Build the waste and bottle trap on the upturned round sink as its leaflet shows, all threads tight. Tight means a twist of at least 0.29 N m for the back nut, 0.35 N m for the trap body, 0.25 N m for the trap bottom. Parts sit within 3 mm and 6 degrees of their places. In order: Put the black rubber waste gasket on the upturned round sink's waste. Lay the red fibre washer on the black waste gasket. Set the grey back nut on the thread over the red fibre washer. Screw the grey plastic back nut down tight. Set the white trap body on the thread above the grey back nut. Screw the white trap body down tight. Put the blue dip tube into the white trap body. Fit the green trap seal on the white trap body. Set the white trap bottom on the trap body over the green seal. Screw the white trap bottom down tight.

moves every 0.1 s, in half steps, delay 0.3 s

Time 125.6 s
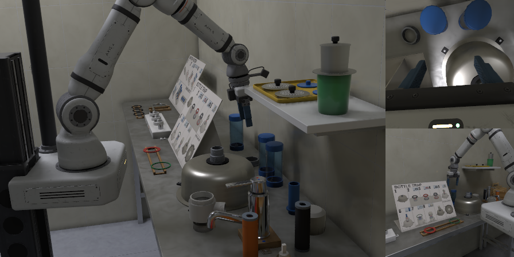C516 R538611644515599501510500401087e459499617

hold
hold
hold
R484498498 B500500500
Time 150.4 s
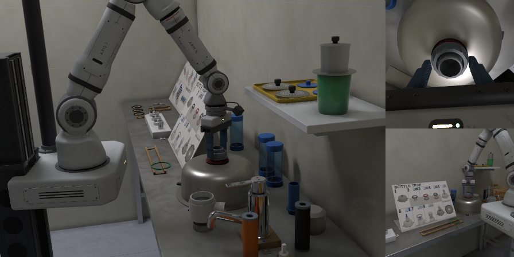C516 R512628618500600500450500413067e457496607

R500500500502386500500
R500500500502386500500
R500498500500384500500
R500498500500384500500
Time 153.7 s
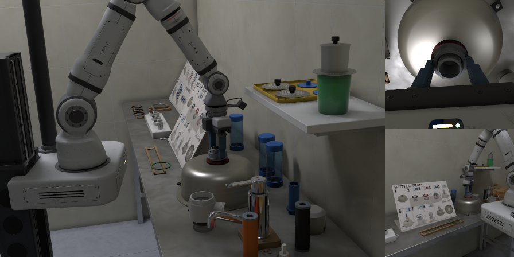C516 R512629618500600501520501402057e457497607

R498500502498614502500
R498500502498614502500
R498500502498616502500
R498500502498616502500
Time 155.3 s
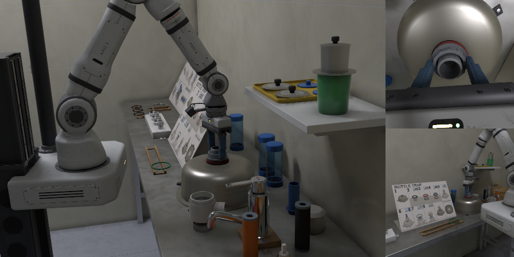C516 R512629618500600500456500590057e457497607

hold
hold
R500500500
R500500500502476500500
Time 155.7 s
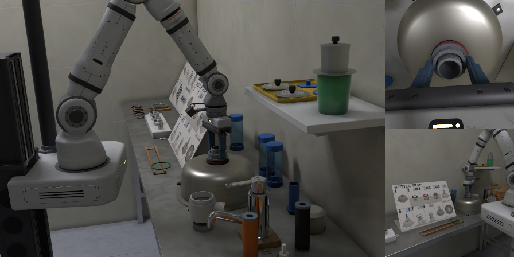C516 R512629618500600500456500590063e457497607

R500500500502432500500
R500500500502398500500
R500500500500386500500
R500500500500386500500
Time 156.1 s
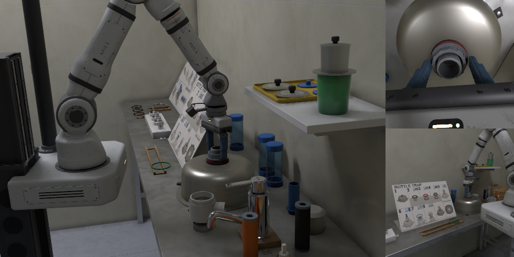C516 R512629618500600501446499584068e457497607

R500500500502386500500
R500500500502386500500
R500500498502386500500
R498500500502386500500
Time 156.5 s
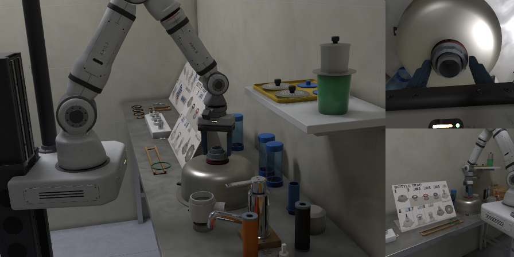C516 R512629618500600500402500518068e457497607

R498498500502386500500
R500498500500384500500
R500500500500384500500
R500500500502386500500
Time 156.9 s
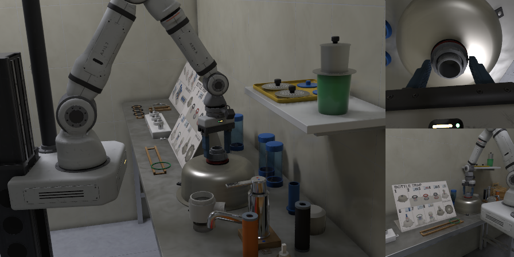C516 R512629618500600501420500440068e457497607

R500500500502386500500
R500500500502386500500
R500500500500386500500
R500500500500386500500
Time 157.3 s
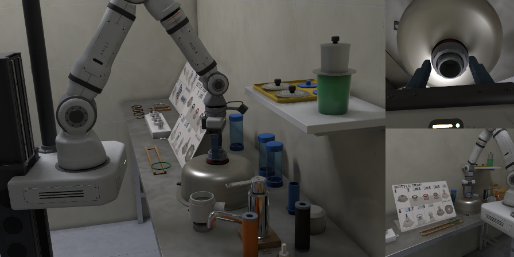C516 R512629618500600501500501400068e457497607

R500498500502386500500
R500500500502386500500
R500500500502386500500
R498500500500386500500
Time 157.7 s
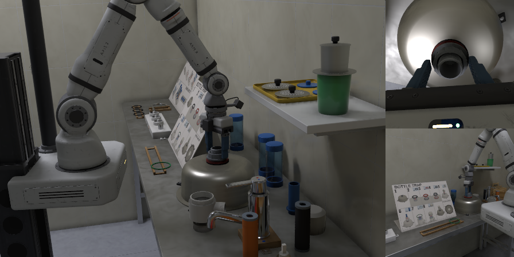C516 R512629618500600500566500425068e457497607

R500498500502386500500
R500500500502384500500
R500500500502384498500
R500500500500410498500
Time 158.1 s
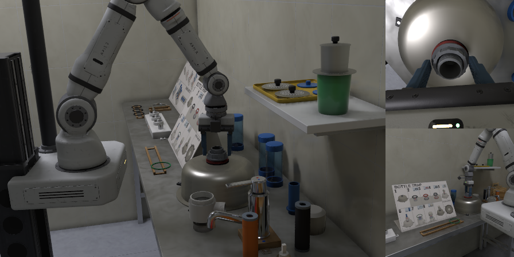C516 R512629618499600500600501508068e457497607

R500498500500456500500
R500500500500488500500
hold
hold
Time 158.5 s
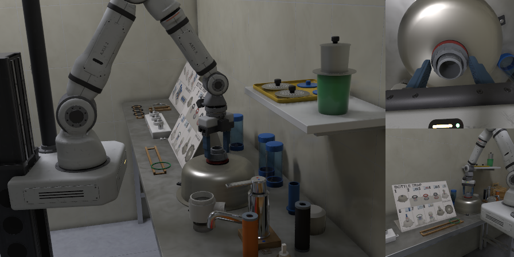C516 R512629618500600500577500563068e457497607

R500498500500500500477
hold
hold
hold
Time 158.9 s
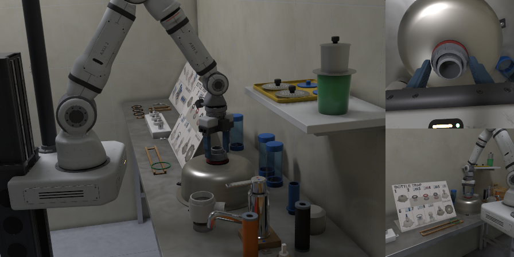C516 R512629618500600500576500565068e457497607

R500500500
hold
R500500500500526500500
R500500500500570500500
R500500500500602500500
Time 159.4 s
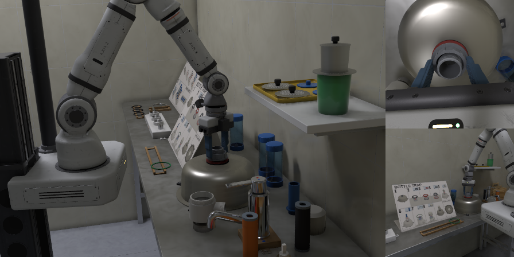C516 R512629618500600500576500565057e457497607

R500500500498612500500
R500500500498614500500
R498500500498614500500
R498500500498614502500
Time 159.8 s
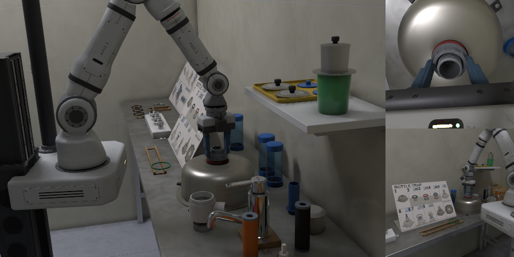C516 R512629618500600501596500528057e457497607

R498500500498614502500
R498500500498616500500
R498500500500616500500
R498500500498614500500
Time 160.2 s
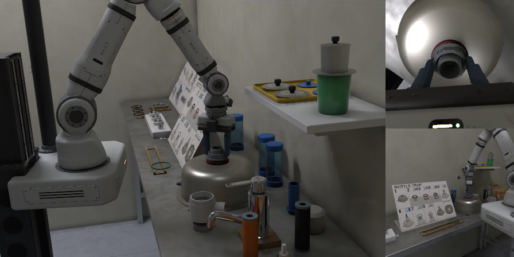C516 R512629618500600500580500440057e457497607

R498500500498614500500
R498500500498614500500
R498500502498614502500
R498500502498614502500
